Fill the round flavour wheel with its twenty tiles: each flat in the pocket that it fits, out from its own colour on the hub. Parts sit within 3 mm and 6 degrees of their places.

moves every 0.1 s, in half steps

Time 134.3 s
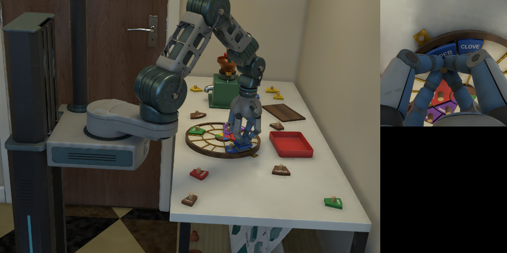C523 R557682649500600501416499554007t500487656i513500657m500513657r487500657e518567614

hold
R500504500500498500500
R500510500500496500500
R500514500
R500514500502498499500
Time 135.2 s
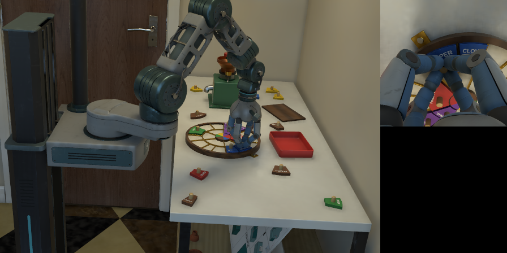C523 R557686649500600501414499552007t500487656i513500656m500513657r487500657e519569615

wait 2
Rt500505498i492500496m500491496r509500496
R500500500t500501500i499500500m500501500r499500500
Rt500498500i502500500m500502500r498500500
R500500500t500496500i504500500m500504500r496500500
R500498500t500494500i506500500m500506500r494500500
R500494500t500494500i507500500m500506500r494500500
R503478497i504500500r496500500
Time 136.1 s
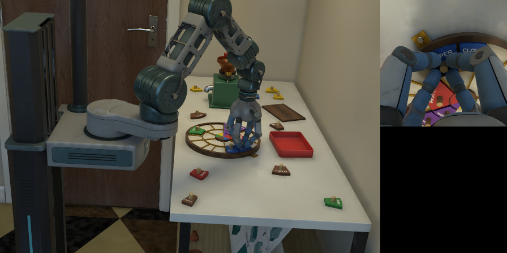C523 R557685649500600501415499552019t500481657i519500657m500519657r481500657e519568615

R509462489m500502500
R529450464497504499500
R551448436495506497500
R571456411493508498500
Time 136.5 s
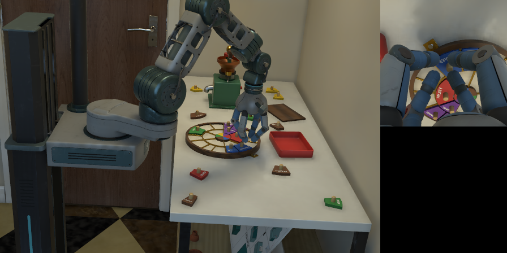C523 R562676642501600500416501554023t500479657i521500657m500521657r479500657e517565609

R581472397491510499500
R587486391491510499500
R589492390493510498500
R587496389492510496500
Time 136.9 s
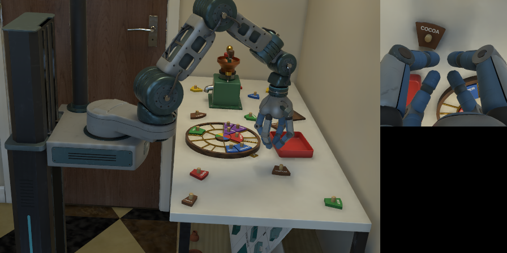C523 R580672620501600495420504559023t500479657i521500657m500521657r479500657e523567600

R587500389492510496500
R587504391492510494500
R587508391492510494500
R586510393492510494500
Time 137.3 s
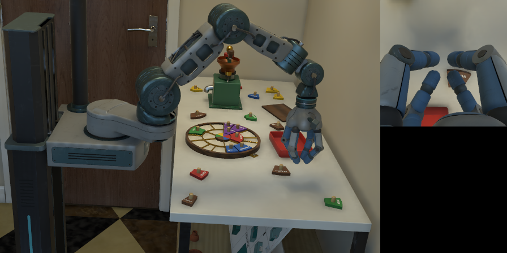C523 R595672599503599490424509564023t500479657i521500657m500521657r479500657e533574594

R583516397492510496500
R578524407492508496500
R569532418494508494500
R548538445
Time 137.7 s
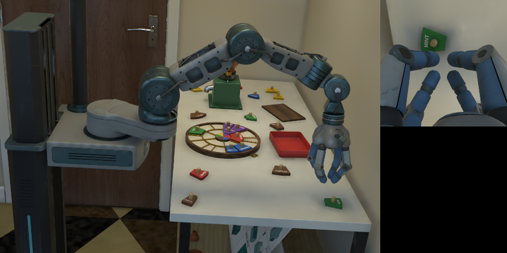C523 R612676578504599486428513568023t500479657i521500657m500521657r479500657e544586588

R528538468497502497500
R513530489
R506520498
R502510499
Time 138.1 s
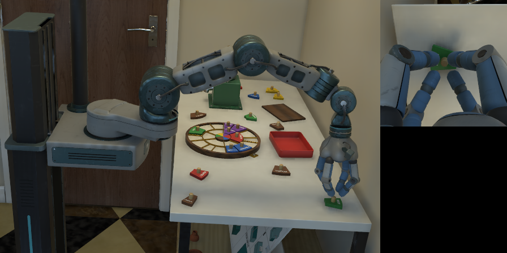C523 R617683572505599484430515569023t500479657i521500657m500521657r479500657e548592587

R500502500499502498500
hold
hold
hold
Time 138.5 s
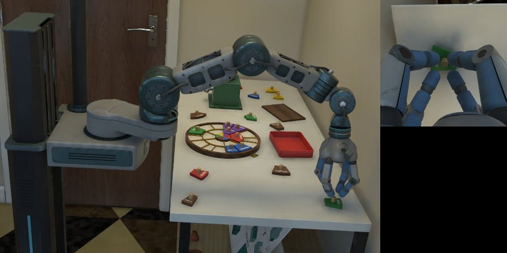C523 R617683572506598484430516570023t500479657i521500657m500521657r479500657e547592587

R500514500t500504500i496500500m500496500r504500500
R500526500
R500526500m500496500r504500500
R500518500t500504500i496500500m500496500r504500500
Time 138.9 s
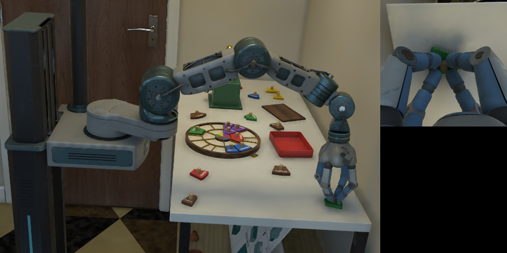C523 R617687572506598484430516570017t500482657i518500657m500518657r482500657e548594587

R500508500m500496500r504500500
Rt500504500i496500500m500496500r504500500
Rt500504500i496500500m500499500r505500500
R500500500t500501500i499500500r501500500
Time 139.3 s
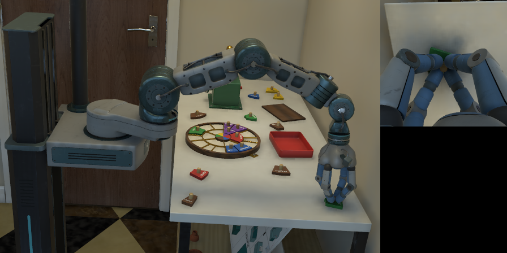C523 R617688572506598484430516570010t500485657i515500657m500514657r486500658e548594587

R496488501500502500500t500504497i493500496m500493496r507500496
R490472507500506500500t500508495i486500492m500486492r514500492
R471454528500524500500t500511494i483500490m500482490r518500489
R448448550500542500500r517500490e469450522
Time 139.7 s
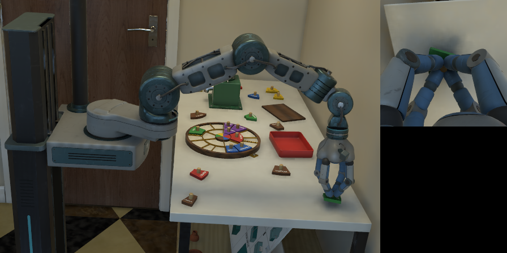C523 R615683574505598483436516575007t500486656i513500657m500513656r487500657e546589588

R429456568500558500500m500484491
R416468574501568502500
R414478579501574502500
R413484584501576502500
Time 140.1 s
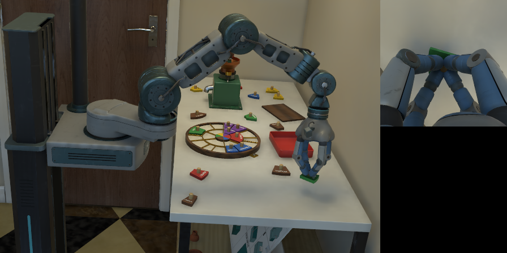C523 R599676589498599483475516596007t500487656i513500657m500513656r488500657e537578594

R411490584501576502500
R409492583501574502500
R409494583501574502500
R411496582501576504500
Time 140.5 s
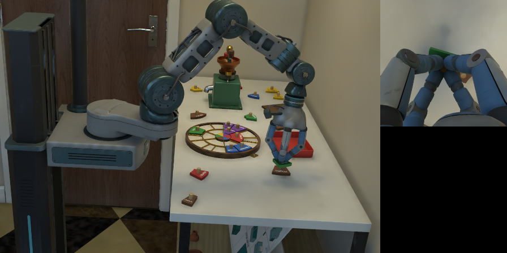C523 R580674606490599486528516595007t500487656i513500657m500513656r488500657e529570600

R411498584503576503500
R411498584503576501500
R409498583501574502500
R409500583501574502500
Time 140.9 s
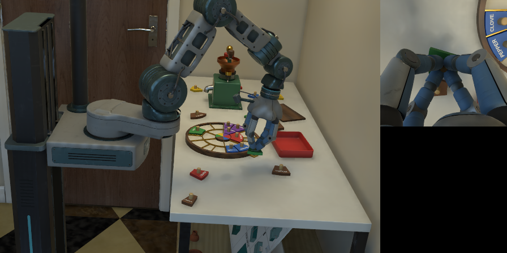C523 R564673621485599493568515572007t500487656i513500657m500513656r488500657e521563605

R411502582503576501500e461480514
R409502583503576501500e460480513
R409502583503576501500
R409504585503574501500
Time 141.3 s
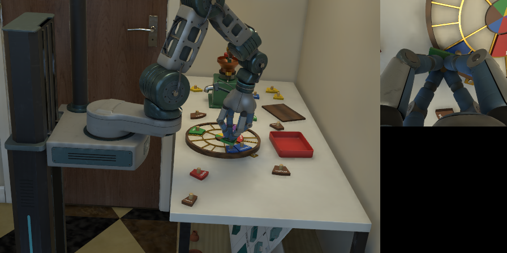C523 R543674641484599503597515521007t500487656i513500657m500513656r488500657e512559608

R409508583503574501500
R410510581503574501500
R416514574501570502500e470496524
R427520567501560502500e483504520
